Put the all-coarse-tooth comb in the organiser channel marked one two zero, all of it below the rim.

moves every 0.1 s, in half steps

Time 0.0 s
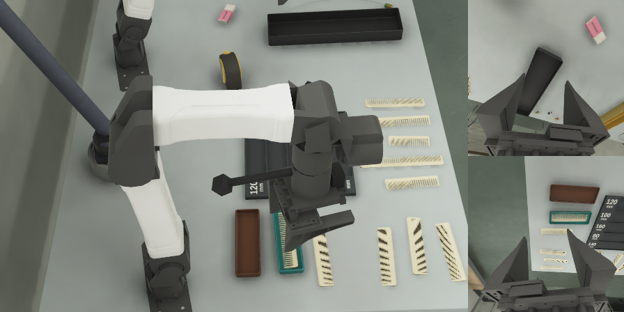C550 R504746414499600501481499598075 L507754575499600499480501598075

R500500500500500500460
R506508505500484496460
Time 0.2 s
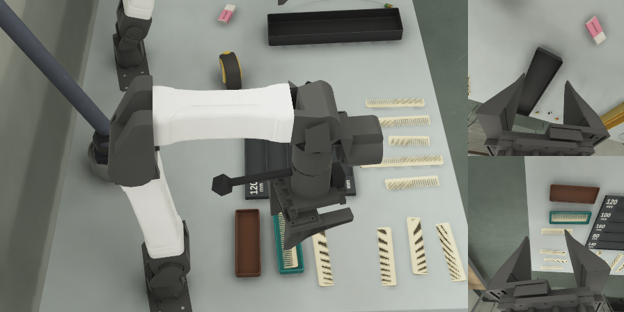C550 R504746414499600501480499598055 L507754575499600499480501598075

R517522517501460490460
R527542532501434486481
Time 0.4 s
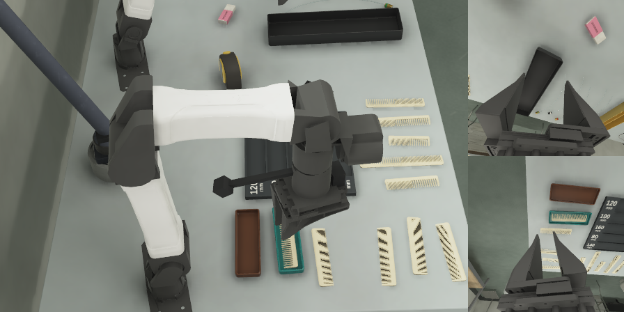C550 R505747415500600501474499597025 L507754575499600499480501598075

R530560550501410486500
R531574560503394486500
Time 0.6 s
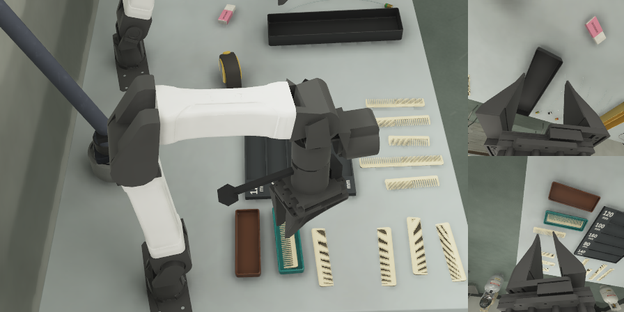C550 R505752419500600502455499589025 L507754575499600499480501598075

R531584566503386488500
R529590566503382490500
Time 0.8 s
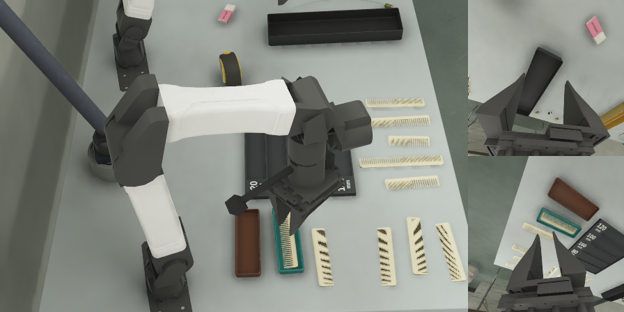C550 R506757424502600502433499574025 L507754575499600499480501598075

R527590564503382492500
R523586560503388492500
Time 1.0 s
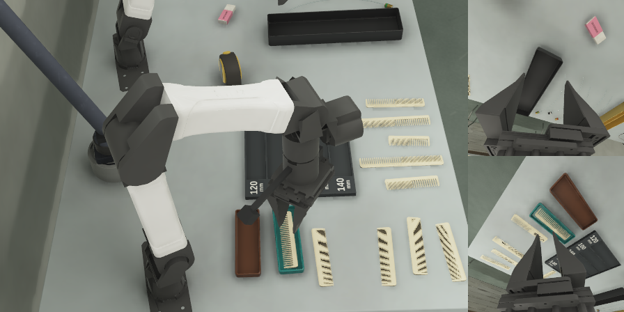C550 R507763428502600503416500554025 L507754575499600499480501598075

R518580555504394494500
R514570545504406494500
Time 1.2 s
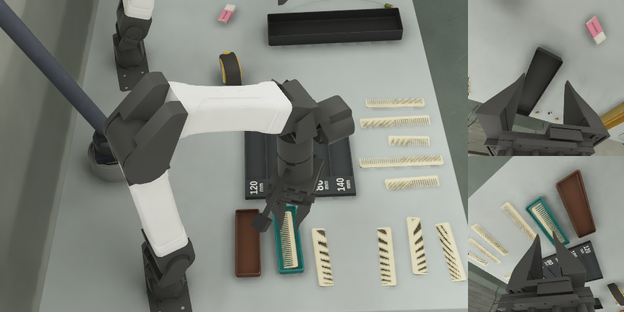C550 R507769432501600503405500532025 L507754575499600499480501598075

R511560537502420496500
R506550526502436498500
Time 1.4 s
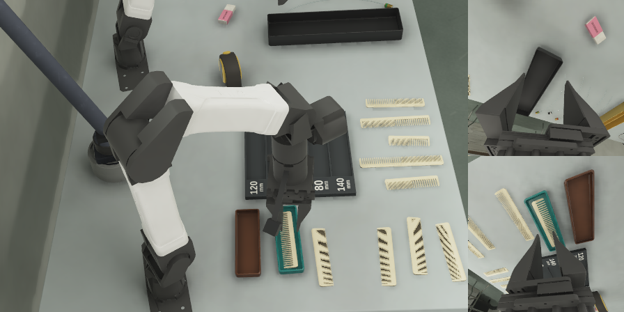C550 R507773434502600504401501514025 L507754575499600499480501598075

R501540516502454500500
R499532508500470500500
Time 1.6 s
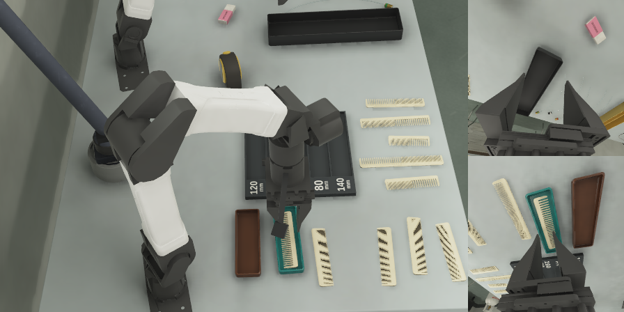C550 R507775435501600504400501504025 L507754575499600499480501598075

R494524504500482502500
R494518504500490502500
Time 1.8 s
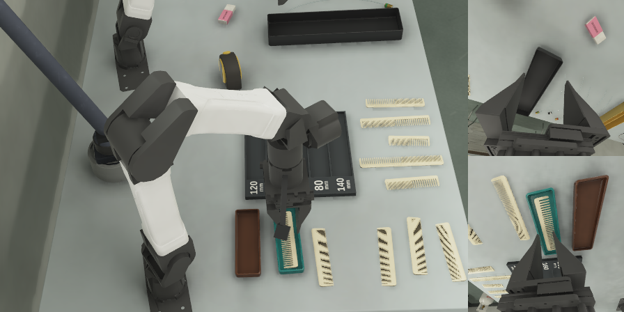C550 R507776435501600504400501500025 L507754575499600499480501598075

hold
hold
hold
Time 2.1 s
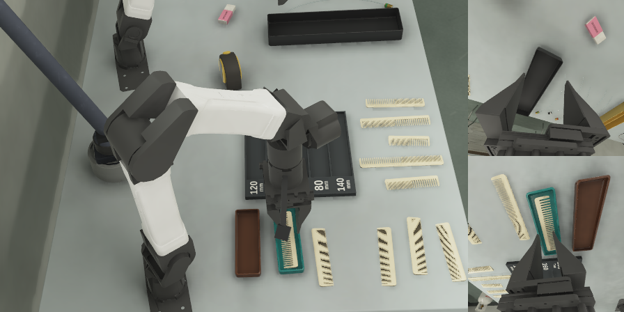C550 R507777435502600504400502500025 L507754575499600499480501598075

hold
R492514505500502502500
R490518505502506502500
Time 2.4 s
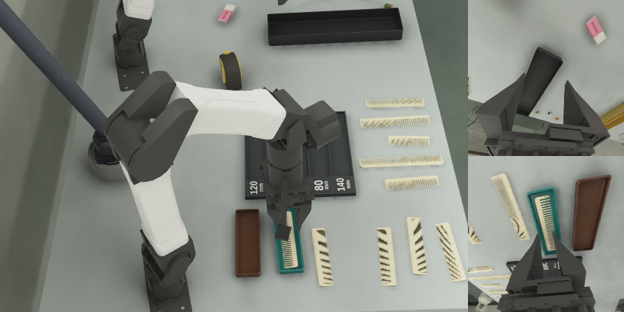C550 R507777435502600504400502500025 L507754575499600499480501598075

R488524505502508502500
R488528503
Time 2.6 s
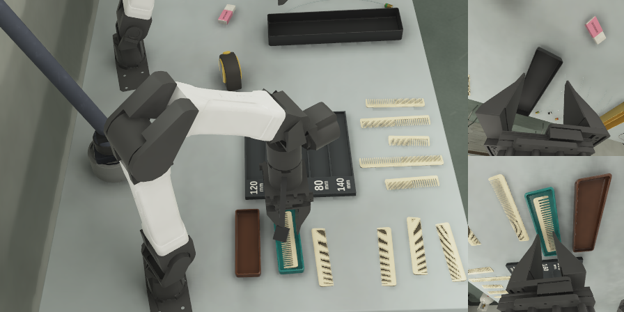C550 R507778435502600504400502502025 L507754575499600499480501598075

R488528503
R490528503
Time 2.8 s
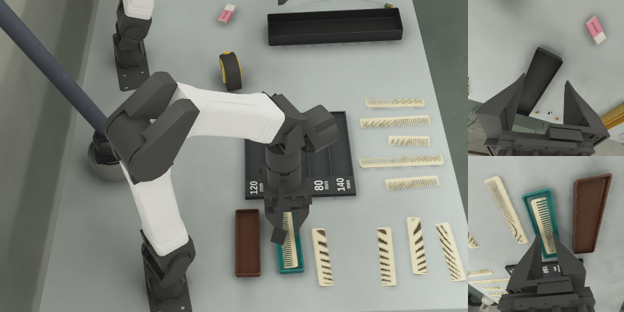C550 R506779435502600504400502503025 L507754575499600499480501598075

R490524503502502504500
R490520503500502504504
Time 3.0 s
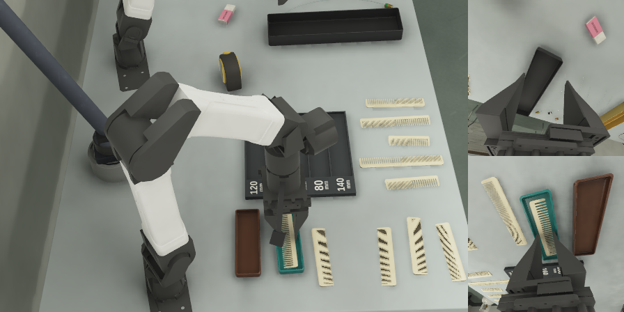C550 R506780435502600505400502503025 L507754575499600499480501598075

hold
hold
R492510503500500504500
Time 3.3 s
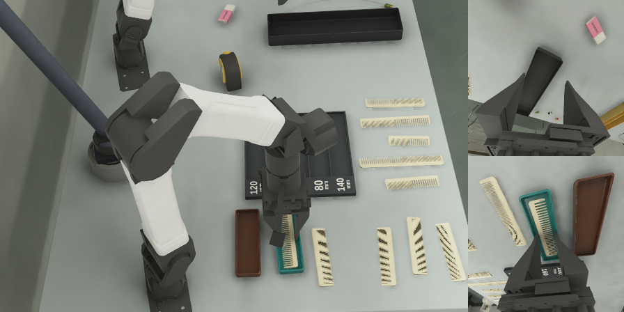C550 R506781435502600505400502503029 L507754575499600499480501598075

R492512503
R494518502
R496524502502500502500
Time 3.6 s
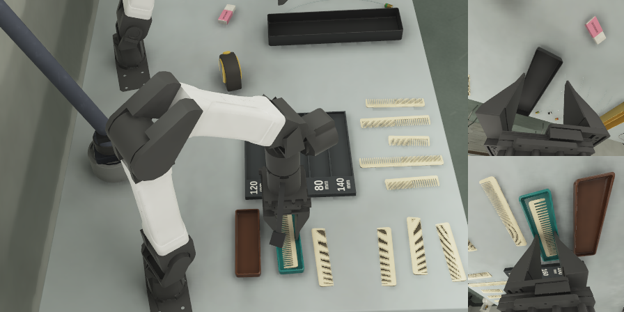C550 R506781435502600505400502503029 L507754575499600499480501598075

R494526502
R490524501500500504500
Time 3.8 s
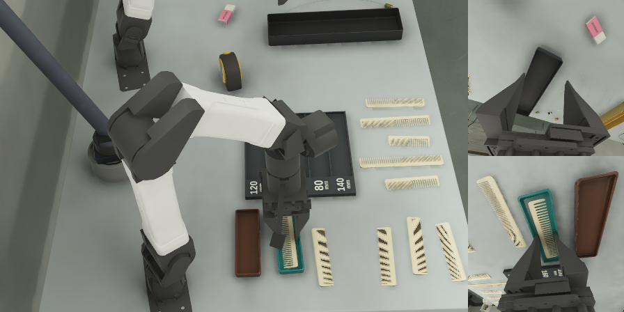C550 R506782435502600505400502504029 L507754575499600499480501598075

hold
hold
R490520501500500504494
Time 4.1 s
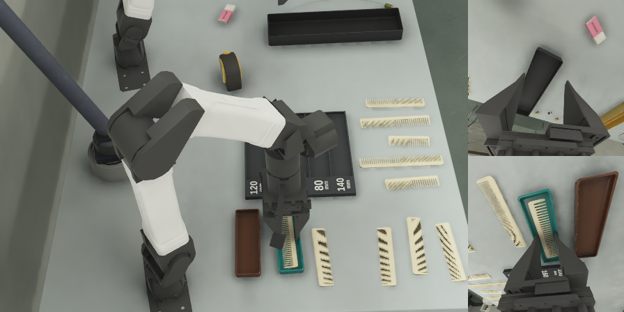C550 R506782435502600505400502503029 L507754575499600499480501598075

hold
R492520501500500504494
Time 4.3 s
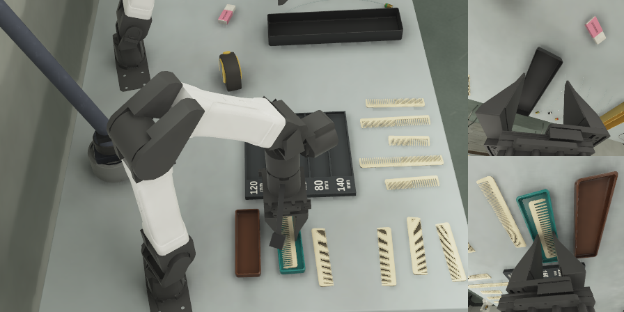C550 R506782435502600505400502504025 L507754575499600499480501598075

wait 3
R492492501
R490468503502500502500
